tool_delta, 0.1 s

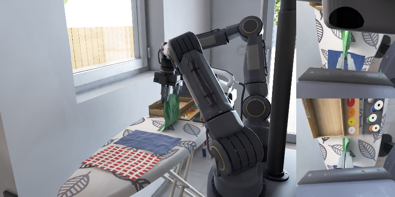R 123 314 1254, -13 99 8, 86 15 -49, 3. L 61 315 1147, -13 99 7, 86 15 -49, 8. Base. Camera 1399, -1 26 96, 100 5 0

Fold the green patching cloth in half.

R500529521495501500499 L500530520495501500498 B500500500
